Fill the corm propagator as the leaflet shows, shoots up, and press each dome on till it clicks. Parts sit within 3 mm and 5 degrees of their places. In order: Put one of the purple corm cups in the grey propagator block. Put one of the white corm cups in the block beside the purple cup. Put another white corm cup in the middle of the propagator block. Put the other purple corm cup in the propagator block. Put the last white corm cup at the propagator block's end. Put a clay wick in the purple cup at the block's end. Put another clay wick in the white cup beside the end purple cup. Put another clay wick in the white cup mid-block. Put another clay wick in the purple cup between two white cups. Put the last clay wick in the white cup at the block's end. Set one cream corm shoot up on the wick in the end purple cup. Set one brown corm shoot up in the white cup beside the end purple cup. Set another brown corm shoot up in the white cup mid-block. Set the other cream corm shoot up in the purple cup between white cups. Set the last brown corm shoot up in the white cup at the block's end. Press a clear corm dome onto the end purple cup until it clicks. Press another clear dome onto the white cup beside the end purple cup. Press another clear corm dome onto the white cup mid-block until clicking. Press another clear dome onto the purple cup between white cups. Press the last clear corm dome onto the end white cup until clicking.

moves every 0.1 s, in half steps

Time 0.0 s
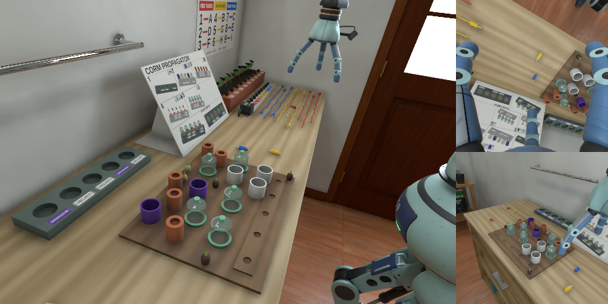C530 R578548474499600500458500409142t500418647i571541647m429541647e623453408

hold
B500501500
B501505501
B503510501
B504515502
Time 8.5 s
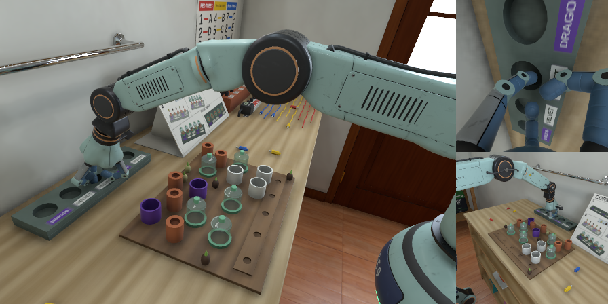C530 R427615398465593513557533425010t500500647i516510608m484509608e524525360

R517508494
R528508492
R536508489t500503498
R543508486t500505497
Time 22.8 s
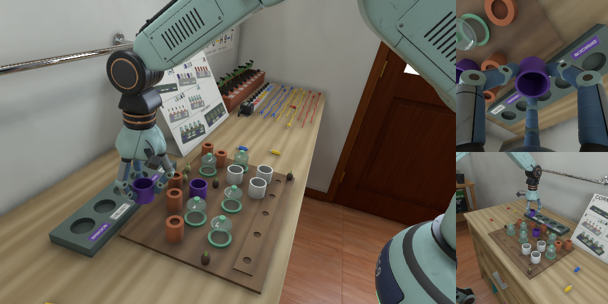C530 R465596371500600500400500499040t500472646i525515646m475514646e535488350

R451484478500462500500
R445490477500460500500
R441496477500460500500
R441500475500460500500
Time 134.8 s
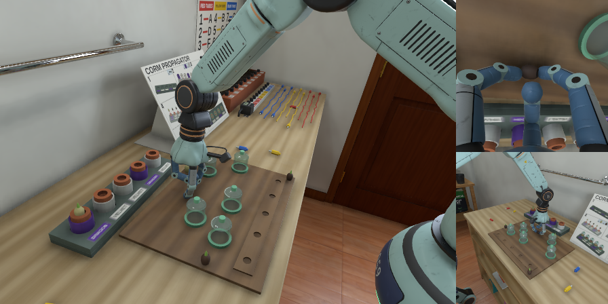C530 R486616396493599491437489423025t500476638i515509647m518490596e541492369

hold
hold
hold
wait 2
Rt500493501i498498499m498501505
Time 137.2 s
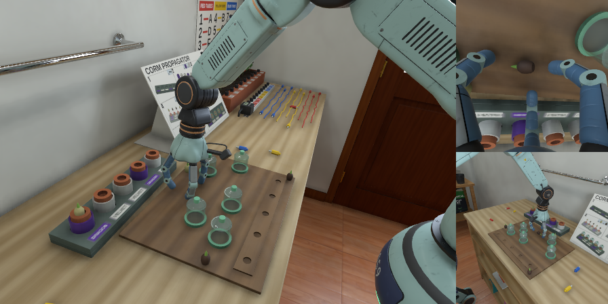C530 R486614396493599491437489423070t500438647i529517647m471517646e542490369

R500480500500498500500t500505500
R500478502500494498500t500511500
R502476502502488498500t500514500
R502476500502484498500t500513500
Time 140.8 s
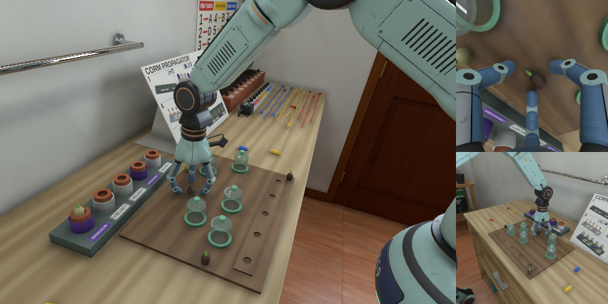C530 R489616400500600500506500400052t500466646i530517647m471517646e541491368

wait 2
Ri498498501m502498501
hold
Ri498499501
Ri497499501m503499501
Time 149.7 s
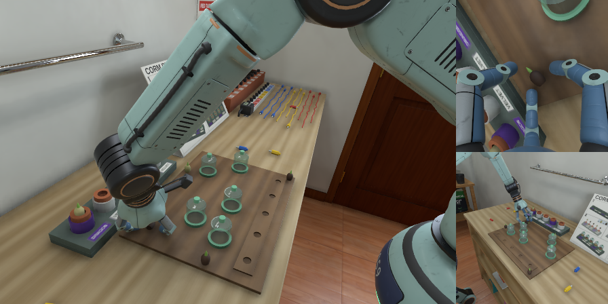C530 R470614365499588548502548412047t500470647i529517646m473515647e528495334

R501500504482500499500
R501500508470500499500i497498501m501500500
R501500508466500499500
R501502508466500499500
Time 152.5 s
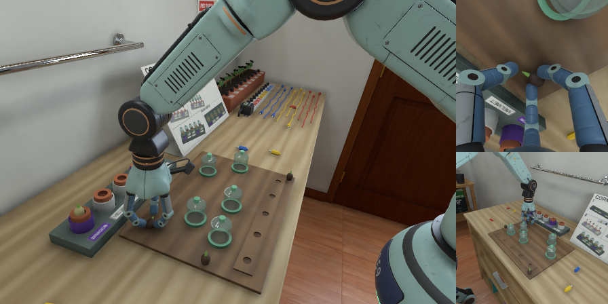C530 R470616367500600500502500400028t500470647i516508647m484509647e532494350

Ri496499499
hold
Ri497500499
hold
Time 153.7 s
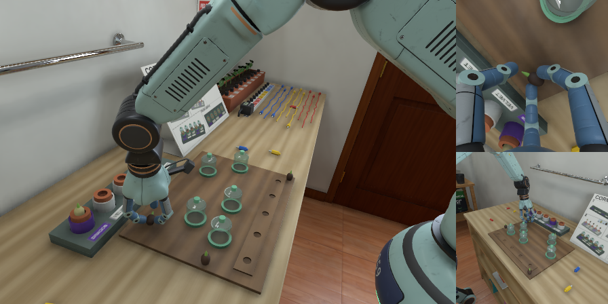C530 R470613367500597523502523403027t500470647i515508647m483509648e532491344

R501492494536500501500
R501492494538500502500
R499492494538500500500
R499494494538500500500
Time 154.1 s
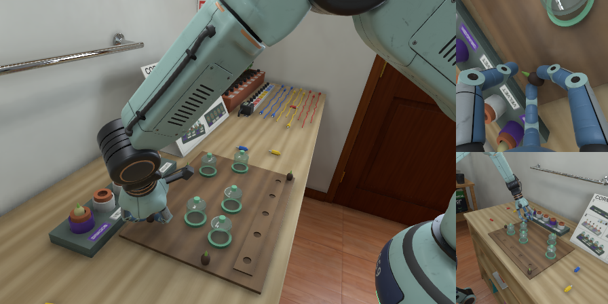C530 R470611367499587549502549413027t500470647i515508647m483509648e530492335

R499496492536500501500
R500496490536500501500
R500498490538500502500
R500500490538500502500
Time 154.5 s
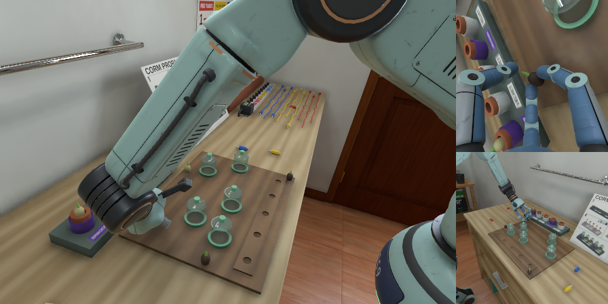C530 R470610365499571571501571429027t500470647i515508647m483509648e527497327

R500502490538500500500
R501504490536500499500
R501510492536500501500
R501512494538500502500
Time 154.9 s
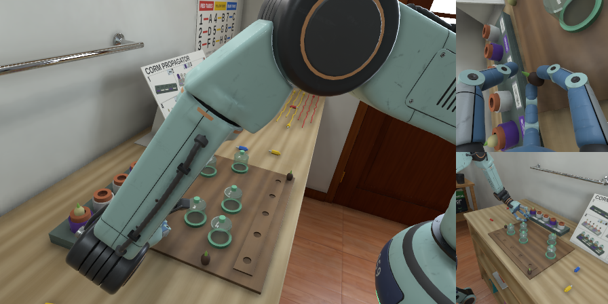C530 R470610364499550587501587450027t500470647i515508647m483509648e523508320

R501512496538500502500
R501510496532498501500
R500510498524498500500
R502508500514500500500
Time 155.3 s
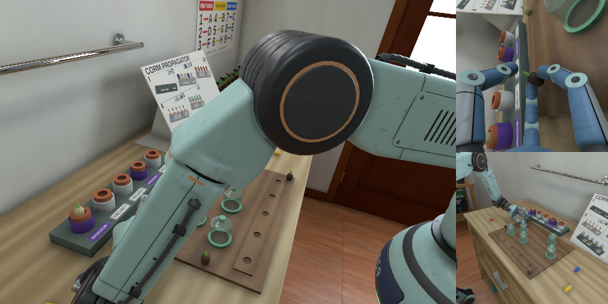C530 R470612364498530595501595470027t500470647i515508647m483509648e520521315

R500506500
R500504500502500500500
R500502500
hold
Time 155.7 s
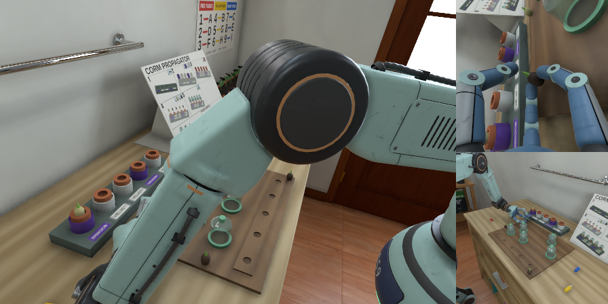C530 R470612364498529596500596471027t500470647i515508647m483509648e520523315

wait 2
R500502500
R500506500
R500510500
R500510500
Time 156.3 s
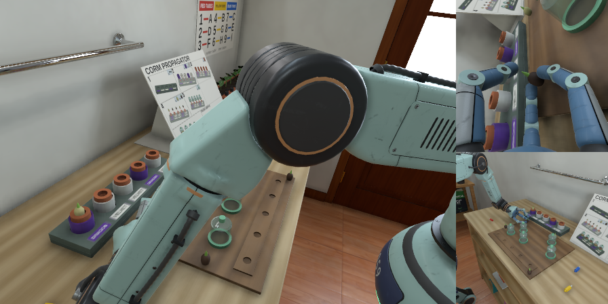C530 R470613364498529596500596471027t500470647i515508647m483509648e520524315

R500510500
R500510500
R500508500
R500498500
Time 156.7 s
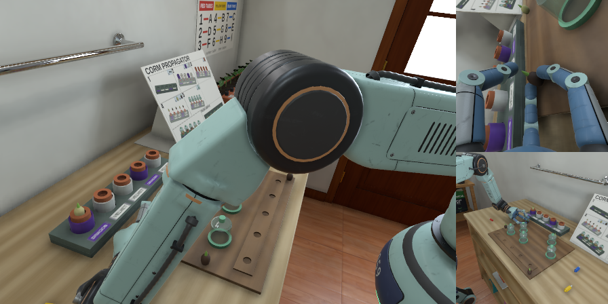C530 R470615364498529596500596471027t500470647i515507647m484507648e519526314

hold
hold
hold
Rm503499499
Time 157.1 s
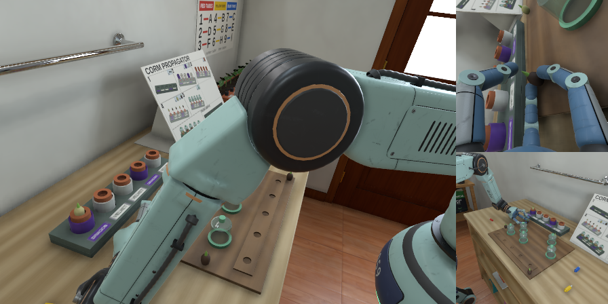C530 R470615364498529596500596471027t500470647i515507647m484508648e519525315

hold
Ri498501499m502499499
Ri499500500m501500500
Rt500499500i501500500m499501500
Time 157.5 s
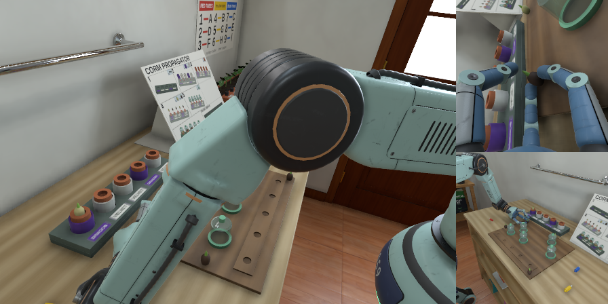C530 R470615364498529596500596471028t500470647i515508647m483508648e519525315

Rt500496500i503501500m497502500
Rt500494500i504503500m496503500
Rt500495500i512508500m489508499
Rt500499500i510507500m489508499
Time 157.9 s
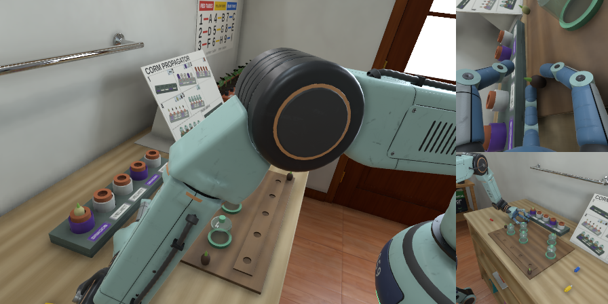C530 R470614364498529596500596471040t500465647i521510647m478511647e519525315

Rt500504500i510507500m489508499
R500502498t500504500i507507500m492508500
R502496488i506507500m494508500
R501486478i505508500m495508500
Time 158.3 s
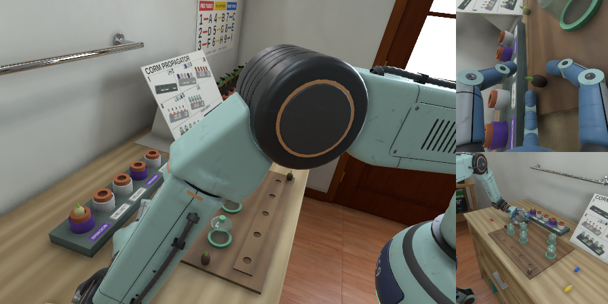C530 R471613362498529596500596471049t500468647i529515646m470516646e520524314

R501472470m497507500
R501460470i500501500m500502501
R500456476i498497500m503497501
R499454482i497497501m504496501
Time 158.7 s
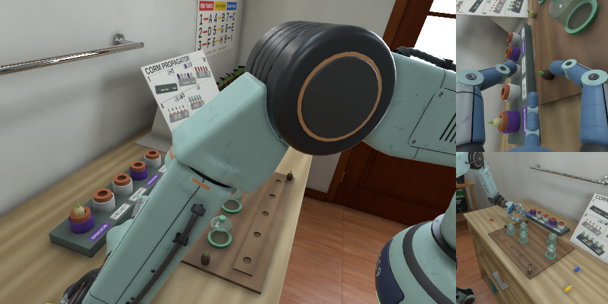C530 R471605356498529596500596471051t500468647i529518646m470519647e521518311

R500452486m504496500
R501454490i498499500
R499458494
R499470496
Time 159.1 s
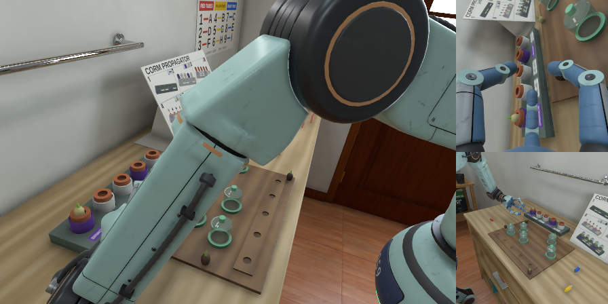C530 R471596354498529596500596471047t500468647i527516647m473516647e524510310

R500486498
hold
R500500500
hold
R500500500498502502500t500505500i496497500m504497500
R500500502487508506500
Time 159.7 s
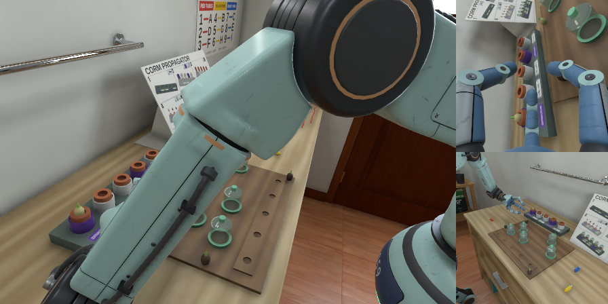C530 R471594354498530596500596470045t500470647i526516646m473515647e524509310

R499498504476514509500t500505500i496497500m504498500
R499498506472516512500t500504500i496498500m504498500
R499500510470518514500t500503499i496498499m504498499
R498500512470518512500t500502500i498499500m503499500
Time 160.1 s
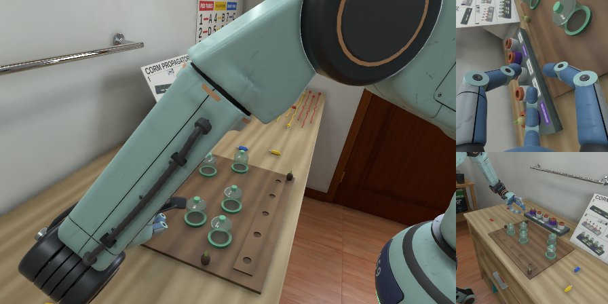C530 R471595355506547588488588454033t500476646i521512646m478512647e526503314

R498500512470518512500t500503499i496498499m504498499
R498500512472518512500t500499500i501500500m499500500
R500502514470520512500t500500501i500500501m499500500
R500502516470520514500t500499501
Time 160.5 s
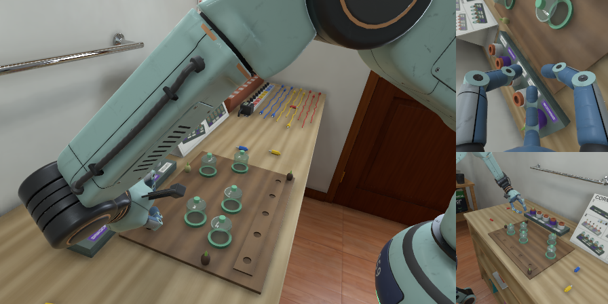C530 R471596357512566574473574439031t500476646i520512646m480512646e527497321

R500502516470518514500
R500502516470518514500
R500502516472518512500
R500502514470518512500
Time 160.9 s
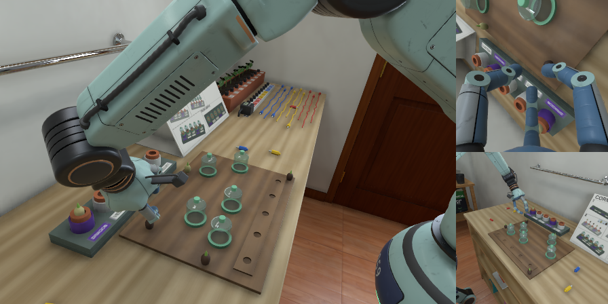C530 R471597360513581557457556429031t500476647i520512647m479512646e530492328

R498500512470518512500
R500502512470518514500
R500502512470518514500
R500500512470518514500
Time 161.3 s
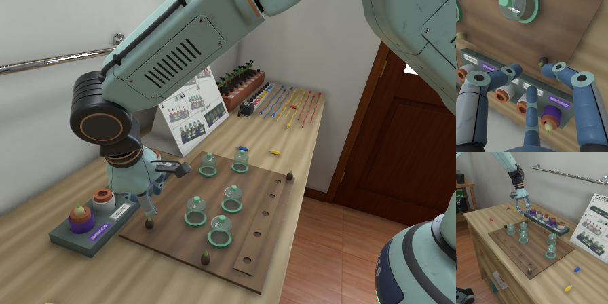C530 R470597362511593535443535426031t500476647i520512647m479512646e533487336

R500500510472518512500
R500502510470518512500
R501502508470518514500
R503500509470518514500
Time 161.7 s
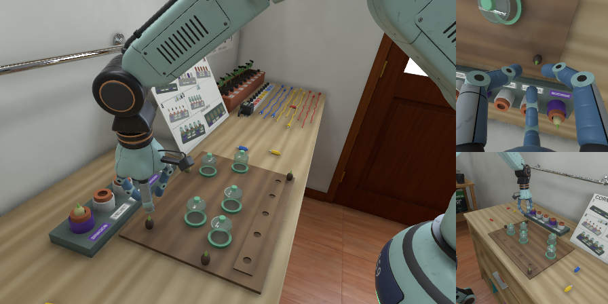C530 R470598364505599513430513429031t500476647i520512647m479512646e536485343

R503500507472516512500
R501500504483510507500
hold
hold
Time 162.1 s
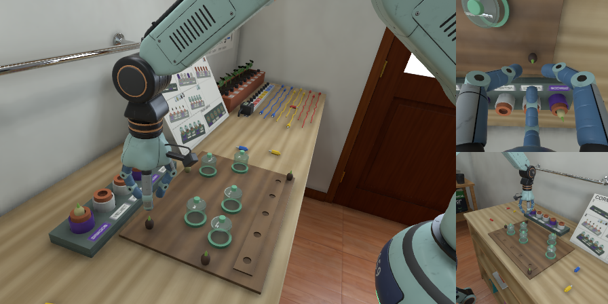C530 R470598364500600500425500434031t500476647i520512647m479512646e538483347

hold
R498518498
R496536497
R496548497
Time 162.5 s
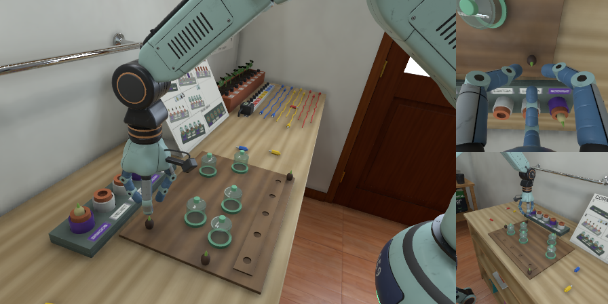C530 R470601364500600500425500434031t500476647i520512647m479512646e536485347

R498552500
R500552500
R500546500
R500534500
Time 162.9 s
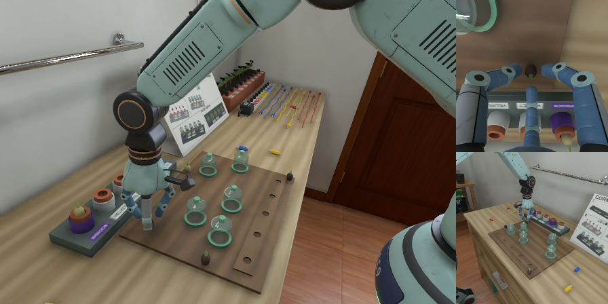C530 R470612364500600500425500434031t500476647i520512647m479512646e532492348

R500524500
R500512500
R502504500
hold
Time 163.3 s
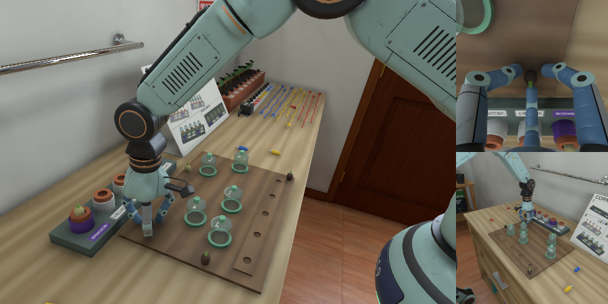C530 R470615364500600500425500434031t500476647i520512647m479512646e531494349

hold
Rt500506500i495497500m504498501
hold
Rt500506499i495497499m504498500
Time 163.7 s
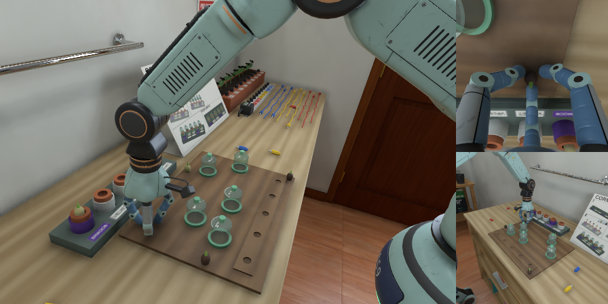C530 R470615364500600500425500434023t500481647i516510647m482510647e531494349

Rt500506500i494497500m505497500
Rt500505500i495497500m505497500
Rt500505500i495497500m505497500
Rt500502499i497498498m503498498
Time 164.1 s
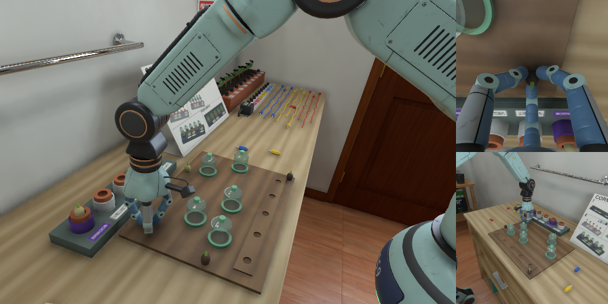C530 R470615364500600500425500434015t500485647i513508648m485509648e531494349

Rt500505497i493496495m507496495
Rt500508495i489494493m511494493
Rt500509495i488494493m512493493
Ri489494494m511494494
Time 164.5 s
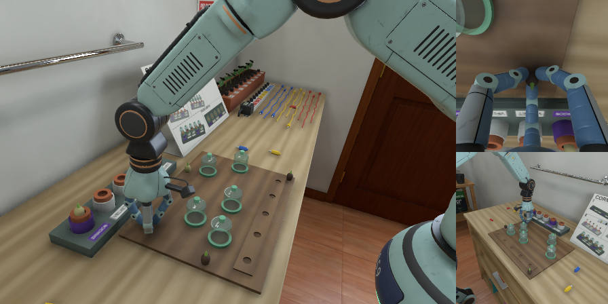C530 R470615364500600500425500434014t500486646i512507646m486508646e531494349

hold
R500498500
R500484500
R500466500
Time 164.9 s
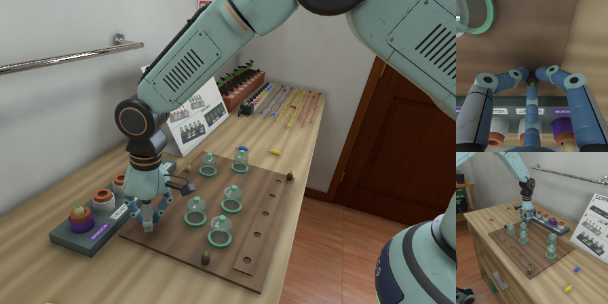C530 R470613364500600500425500434014t500486646i512507646m486508646e532493348

R500444500
R498428500
R490428502
R478438509
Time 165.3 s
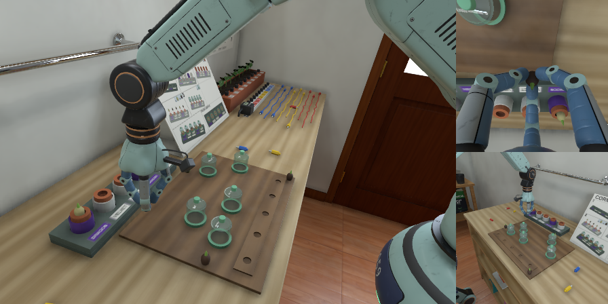C530 R468599364500600500425500434013t500486646i512507646m486508646e536485347

R455456517
R434470524
R419486530
R416498532
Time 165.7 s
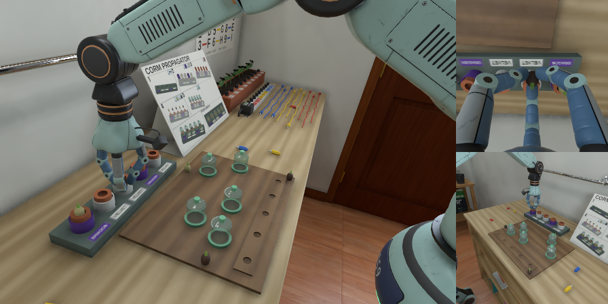C530 R454593370500600500425500434013t500486646i512507646m486508646e532493349

R425508527
R438512523m510493494
R461518514
R481520507
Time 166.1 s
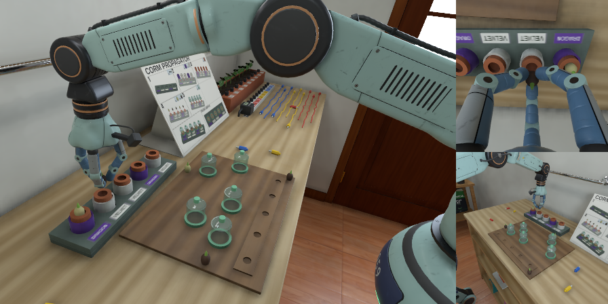C530 R443596374501600500425500434013t500486646i512507646m486508646e524512351

R493512503
hold
hold
R500510502
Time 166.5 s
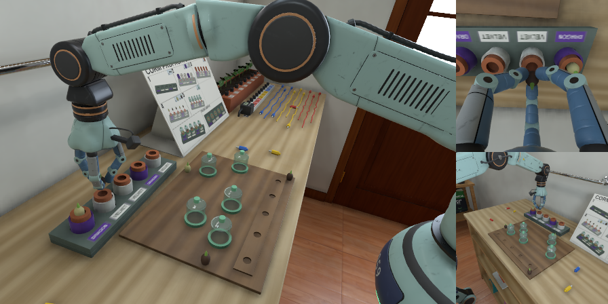C530 R442597374500600500425500434013t500486646i512507646m486508646e524514352

R498522502
R498526500
R500522500
R502516500
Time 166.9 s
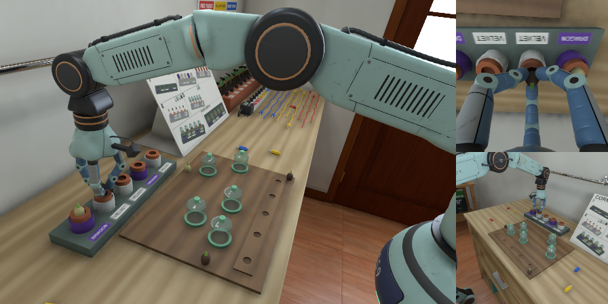C530 R442602374500600500425500434013t500486646i512507646m486508646e523517352

R500512500
R500508500
hold
hold
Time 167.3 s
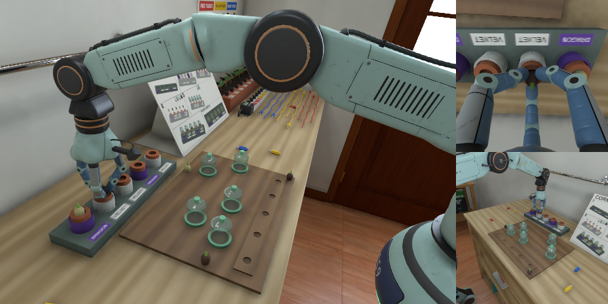C530 R442603374500600500425500434013t500486646i512507646m486508646e523518352

Rt500504499i494497498m505496498
Rt500499500i500499500m501500500
Rt500498500i502501500m498501500
Rt500496500i504502500m497502500
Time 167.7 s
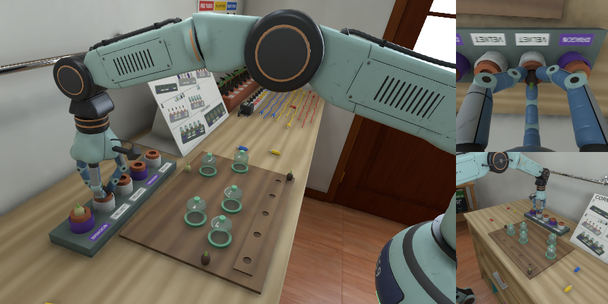C530 R442603374500600500425500434017t500484646i513507646m484509646e523518352

Rt500493500i507505500m494504500
Rt500493500i508505500m493505500
Ri508505500m493505500
Ri504503501m494504501
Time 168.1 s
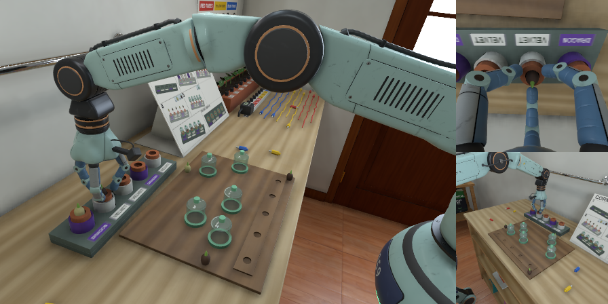C530 R442603374500600500425500434033t500477646i521512646m478513646e523518352

R500490500i500500501m500500501
R500474500m502498500
R511462494m503498500
R529458484500502500500
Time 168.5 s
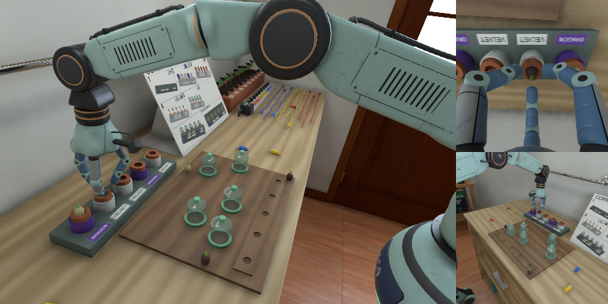C530 R444597373500600500425500434032t500476646i521512647m479512647e524513352

R553464474500504500500
R574472463500508500500
R588482455500514500500
R590492451498514498500
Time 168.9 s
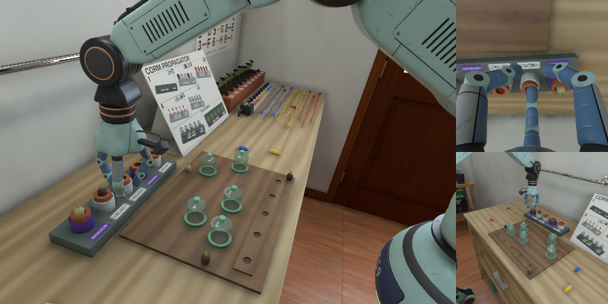C530 R460592365499600501420499440032t500476646i521512647m479512647e533490348

R592498451498514498500
R592500453498514498500
R594500452500514498500
R592500451500514498500
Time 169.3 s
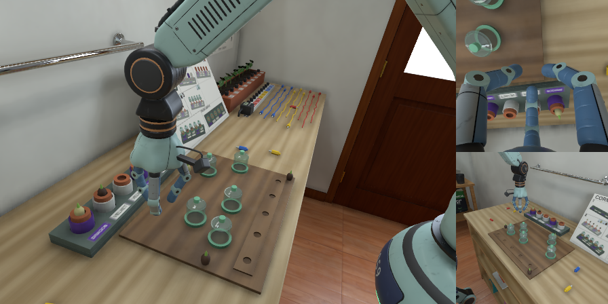C530 R480592355499600501414500449032t500476646i521512647m479512647e544475343

R592502453498514498500
R588506455498514498500
R579512459498514498500
R566518465500512498500
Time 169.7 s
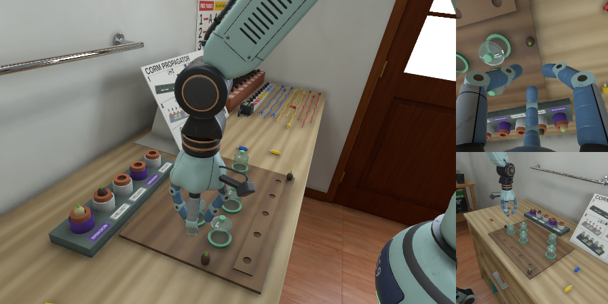C530 R498594345499600500409500458032t500476646i521512647m479512647e553466339

R544522476500510498500
R520524491
R507522497
hold
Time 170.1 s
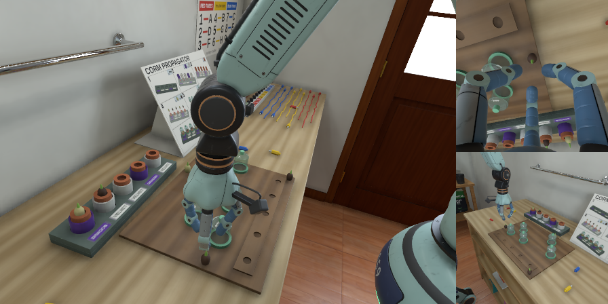C530 R502599343500600500408500461032t500476646i521512647m479512647e552466338

hold
hold
R500516500
R500532500
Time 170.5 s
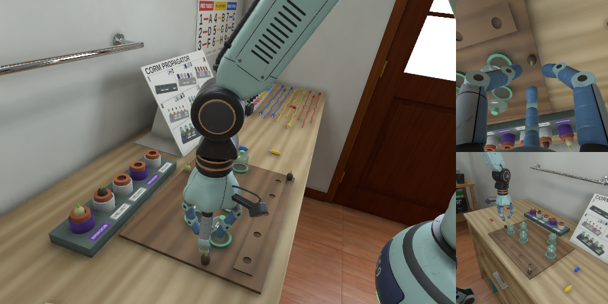C530 R502601343500600500408500461032t500476646i521512647m479512647e551466338

R500546500
R500550500
R500548500
R500542500
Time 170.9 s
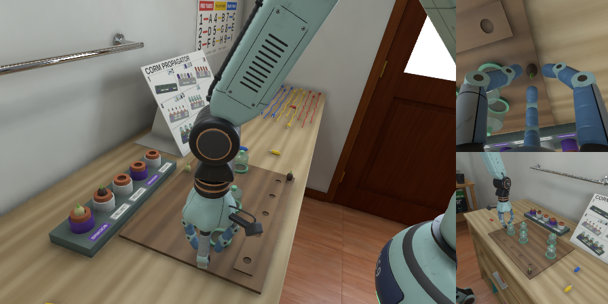C530 R502611343501600500408501461032t500476646i521512647m479512647e545473339

R500532500
R500522500
R500510500
hold
